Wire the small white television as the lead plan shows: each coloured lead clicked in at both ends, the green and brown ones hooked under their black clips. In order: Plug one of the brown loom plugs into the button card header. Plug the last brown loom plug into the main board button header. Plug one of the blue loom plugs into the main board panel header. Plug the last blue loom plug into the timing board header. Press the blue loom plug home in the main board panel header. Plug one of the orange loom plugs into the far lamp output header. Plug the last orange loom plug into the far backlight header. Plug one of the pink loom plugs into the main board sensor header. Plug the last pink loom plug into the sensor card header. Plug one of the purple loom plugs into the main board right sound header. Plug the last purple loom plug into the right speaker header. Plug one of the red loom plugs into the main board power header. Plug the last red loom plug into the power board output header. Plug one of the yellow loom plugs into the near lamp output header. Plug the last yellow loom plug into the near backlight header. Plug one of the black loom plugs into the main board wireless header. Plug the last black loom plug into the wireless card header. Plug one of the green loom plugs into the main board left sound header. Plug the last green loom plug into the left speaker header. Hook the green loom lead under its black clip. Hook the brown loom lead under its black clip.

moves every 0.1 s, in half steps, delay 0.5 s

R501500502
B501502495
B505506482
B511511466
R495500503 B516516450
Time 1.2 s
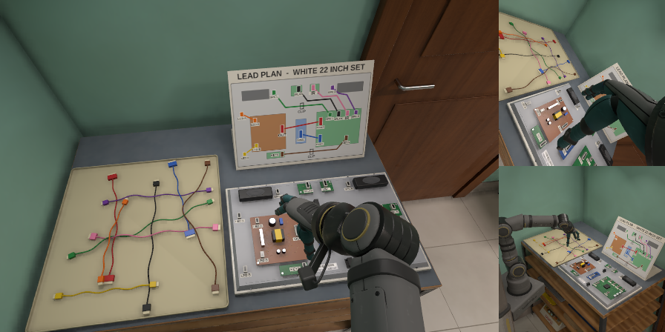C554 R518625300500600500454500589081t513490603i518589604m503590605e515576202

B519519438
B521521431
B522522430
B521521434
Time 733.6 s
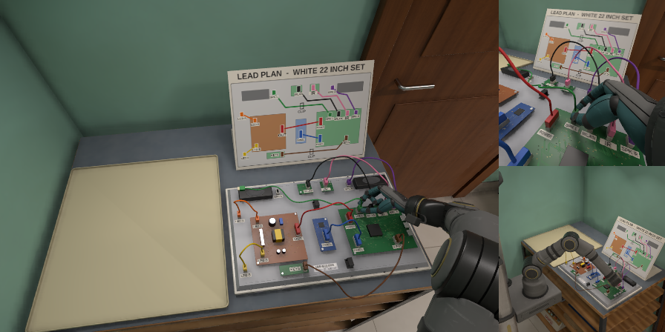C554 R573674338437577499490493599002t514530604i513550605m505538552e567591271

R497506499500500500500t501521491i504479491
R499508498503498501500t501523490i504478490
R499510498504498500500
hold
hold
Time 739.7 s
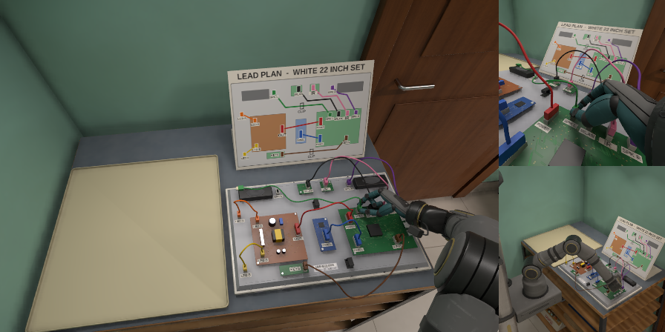C554 R574676338435576505482479596000t519534602i513552606m505538553e570595272

Rt498496500m500500504
Rt500499500i500501500m499500505
Rt501501500m499500505
Rm499500505
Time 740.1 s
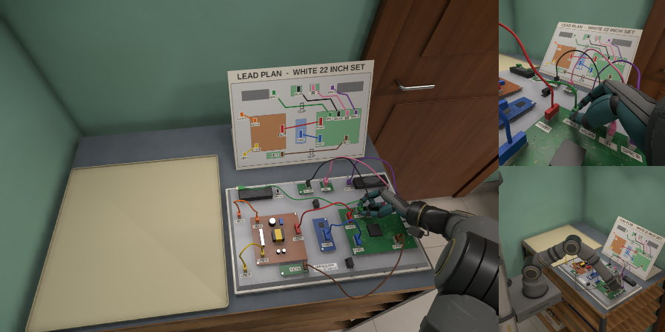C554 R574676338435576505482479596005t515528604i513553605m506537558e570595272

Ri500499500m500501505
hold
hold
hold
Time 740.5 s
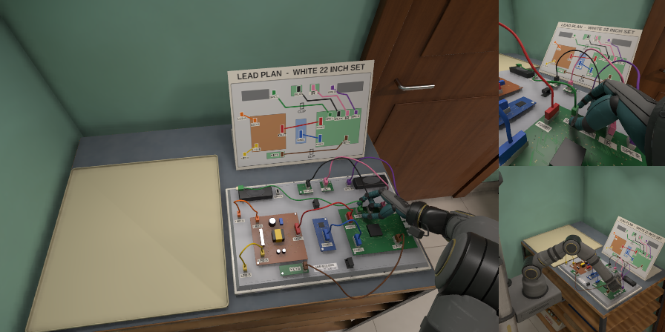C554 R574676338435576505482479596011t512522604i513556606m505536561e570594271

hold
hold
R497494502m500501502
R497486502
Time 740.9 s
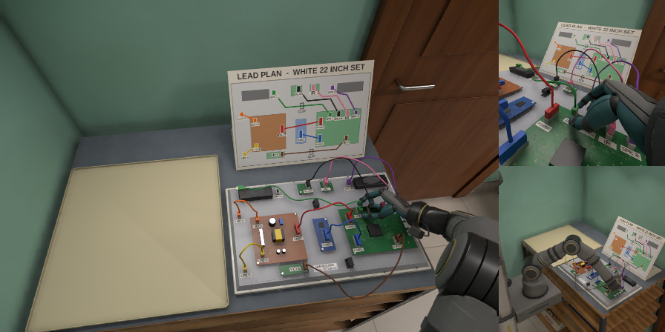C554 R574676338435576505483479596010t513523604i513556606m505536564e570594271

R494480501496502493500m500501501
R496482500493504485500m500501499
R496484500490506476500m500500497
R496488500487508471500m500500498
R494490501486510466500m500500498
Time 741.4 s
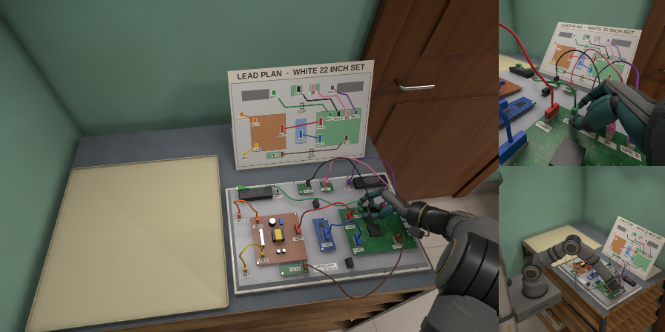C554 R574676338435576505483479596010t513523604i513556606m505536564e570594271

R493490500486510466500m500500499
R493492500486510466500
R493492500486508469500
R496494500490506476500
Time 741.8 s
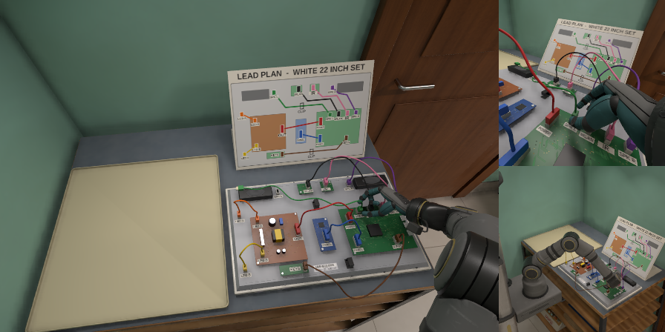C554 R573673338442582503483484597011t513523604i513555606m505537564e565588269

hold
hold
hold
hold
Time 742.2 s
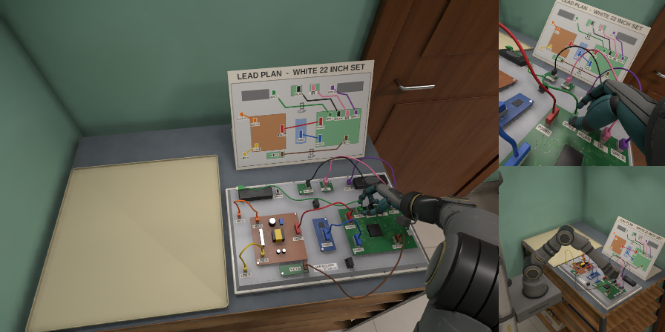C554 R573672338459591499487495599011t513523604i513555606m505537563e557582266

Rt500505500i500494500
hold
Ri500494500
Rt500504500i501493500
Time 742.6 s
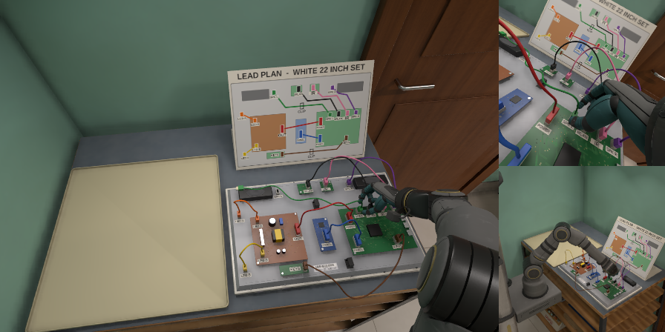C554 R573671337466594497489499599011t513523604i513555606m505537563e555581265

Rt500504500i501494500
Rt500504500i501493499
Rt500504500i501493498
Rt500504500i501494498
Rt500505500
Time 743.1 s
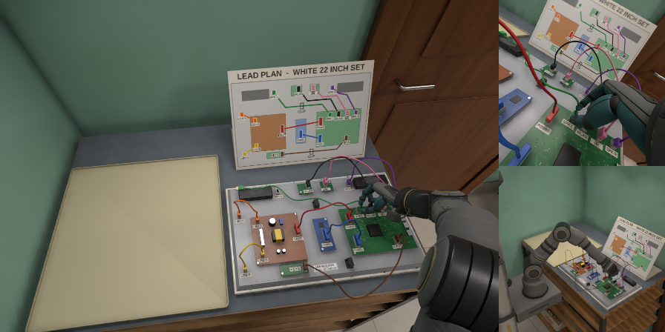C554 R573671337466594497489500599004t513527604i513550606m505537562e555581265

Rt500506500
Rt500504499
Rt501510496i502487496m500500498
Rt501516493i503481492m500500497
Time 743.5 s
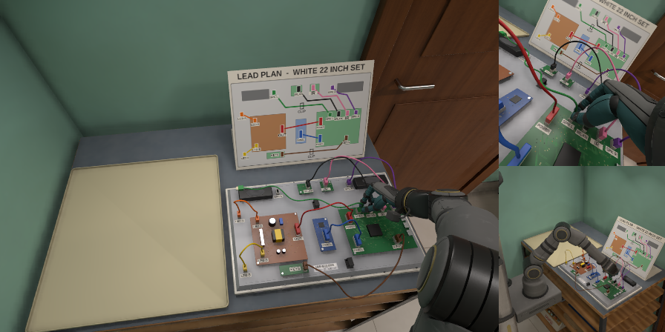C554 R573671337466594497489500599000t513531605i514544606m505537562e555581265

Rt502518492i504480491
Rm500500497
hold
Rm500500497
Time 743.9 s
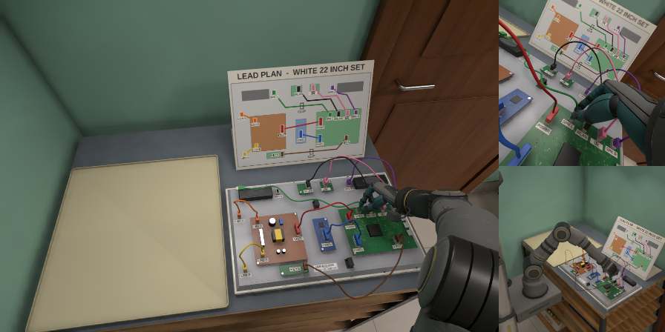C554 R573671337466594497489500599000t513533605i514545606m505537562e555581265

Rt502519493
Rm500500497
hold
Rm500500498
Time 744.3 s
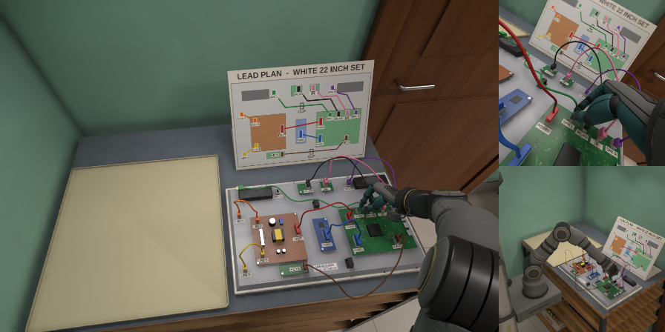C554 R573671337466594497489500599000t513532605i514544606m505537557e555581265

Rm500500498
hold
Rm500501498
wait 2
R499504503t503526487i506473485
R500506504t504533482i507467479m500500501
R501508506t504533481i507466479
R501508506
R500510507
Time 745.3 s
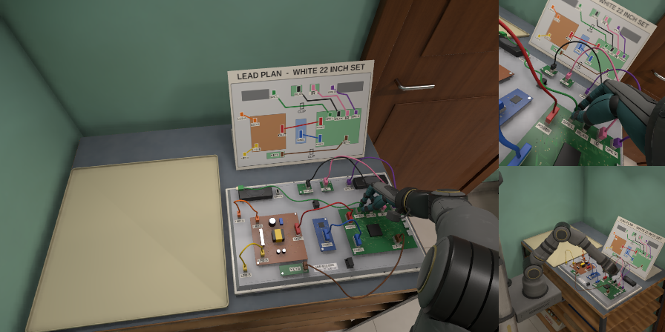C554 R573671337466594497489500599000t513532605i514544606m505538553e555581265

R500512507t504534481m500500499
R500512507
hold
R499510503
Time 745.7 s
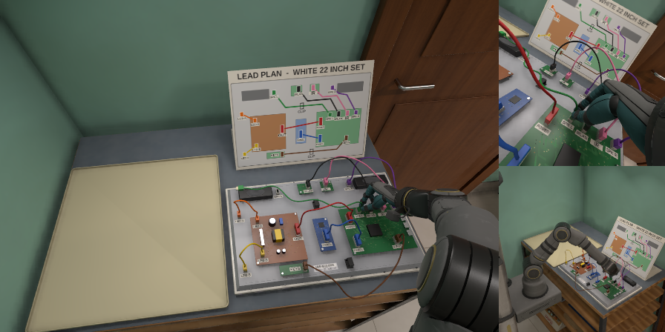C554 R573671338466594497489499599000t513533605i514543606m505538553e555581265

hold
hold
hold
hold
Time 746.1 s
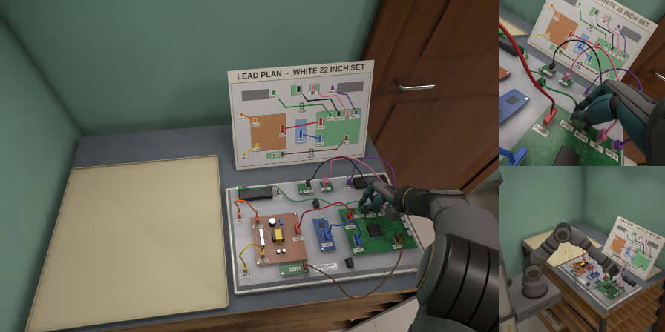C554 R573672339466594497489499599000t513532605i514543605m505538553e556582266

hold
hold
hold
hold
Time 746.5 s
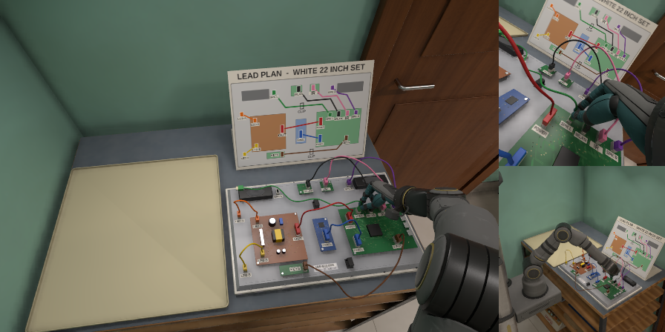C554 R573672339466594497489499599000t513532605i514543605m505538552e556582266

hold
hold
hold
hold
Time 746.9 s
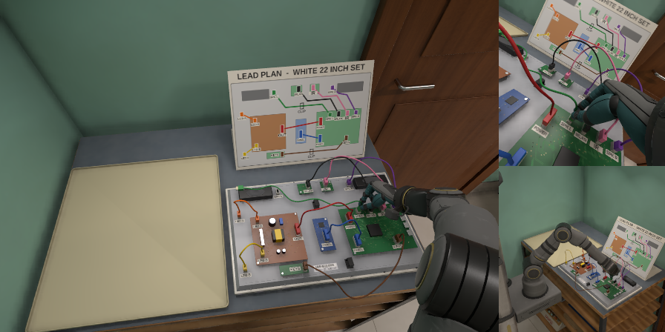C554 R573672339466594497489499599000t513532605i514543605m505538552e556582266

hold
hold
R497510499
R497512499
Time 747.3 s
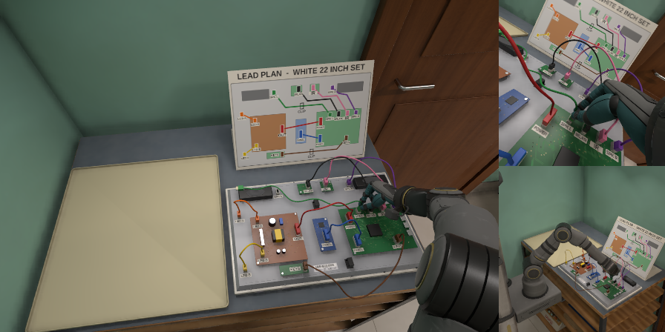C554 R573672339466594497489499599000t513532605i514543605m505538552e556582266

R497514499
R497516499
R498518501
R498520501
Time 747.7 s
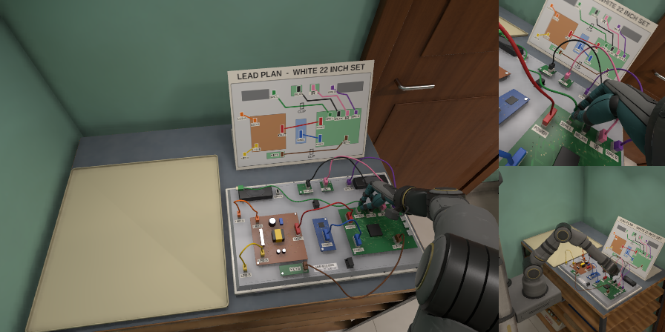C554 R573672339466594497489499599000t513532605i514543605m505538552e556582266

hold
hold
hold
hold
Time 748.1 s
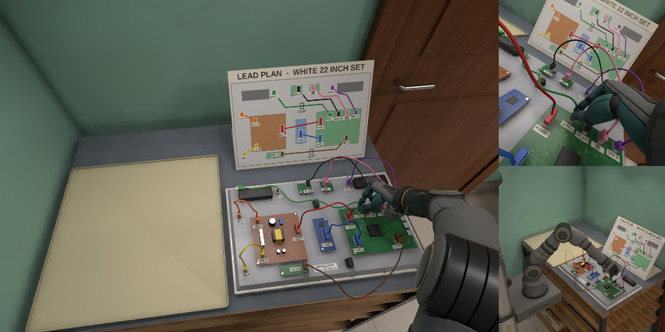C554 R572673339466594497489499599000t513532605i514543605m505538552e556582266

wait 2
R499506498
R501500497500500500500
hold
R500502500
hold
R500504500
hold
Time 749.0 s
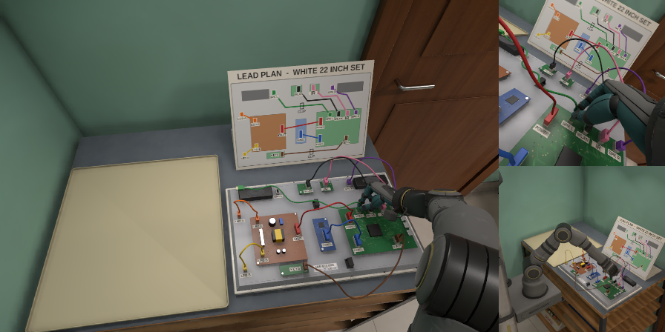C554 R572673339466594497489499599000t513532605i514543605m505538552e556582266

hold
R500500500
hold
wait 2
R500500500
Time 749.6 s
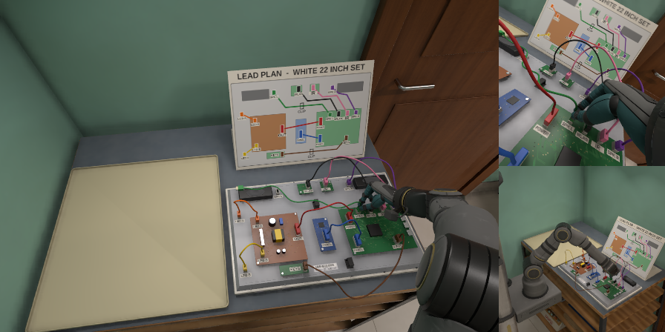C554 R572672339466594497489499599000t513532605i514543605m505538552e556582266

hold
hold
hold
hold
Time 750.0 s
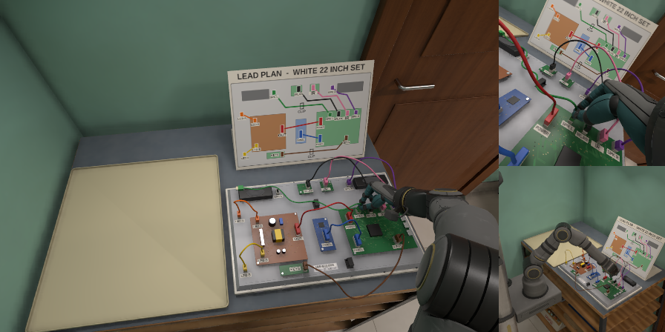C554 R572672338466594497489499599000t513534604i514542605m505538552e555582266

Rt504529484i506471482m500500501
Rt502516493i503486493m500499504
Rt500499499i499504499m500498507
Rt500493500i499511500m500499506
Rt500491500i499511500m500500505
Ri499511500m500500502
Rt500497500i499504500m500500502
Ri500500501m500500502
hold
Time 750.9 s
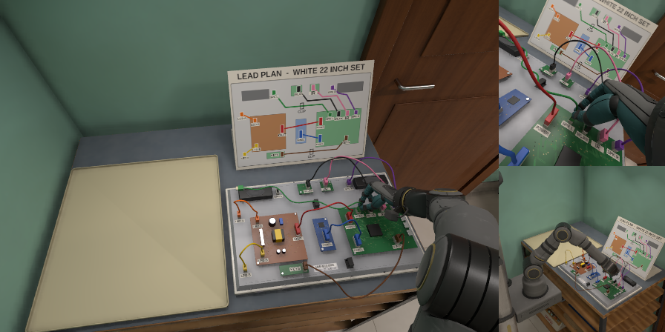C554 R572672338466594497489499599000t512533604i514544605m505536557e555582266

Ri500498500
hold
hold
R506490501t500496500i500504500
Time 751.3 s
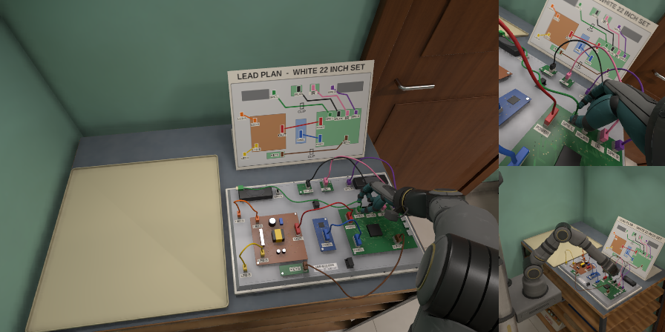C554 R572672338466594497489499599008t513525604i513555605m505536561e555582266

R513478502
R519454500t500497500
R521436499
R508416498
R487404498
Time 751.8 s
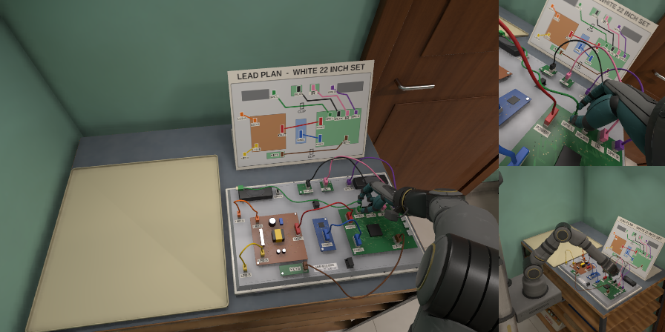C554 R572672338466594497489499599006t513526604i513553605m505536562e555582266

R462394500
R440392502
R416410509499500506500
R400432517499502510500
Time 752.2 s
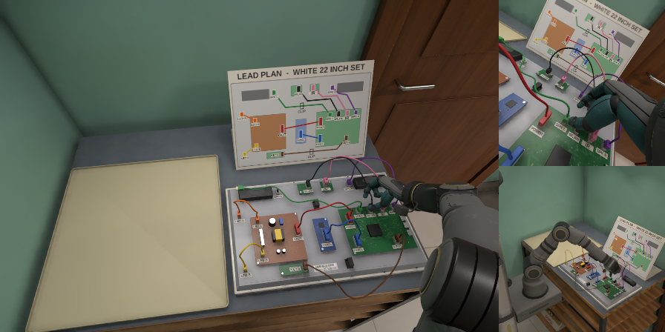C554 R575665338466594497489499599012t512522604i513556605m505537562e555580264

R383460527497502518500
R373476534497504523500
R369488538497504525500
R367492539497504525500
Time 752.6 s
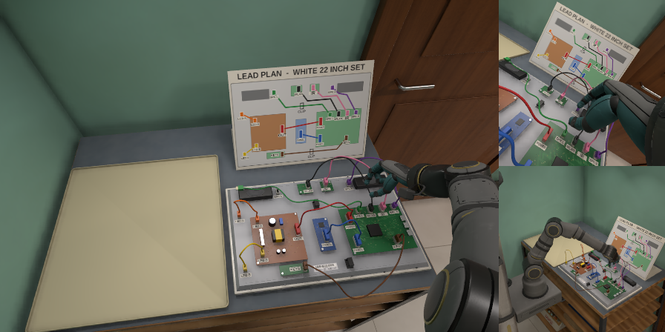C554 R569648338466594497489499599012t512522604i513556605m505537562e551574256

R372502536497504523500
R376514531497504523500
R385532526497504523500
R394548523497504523500
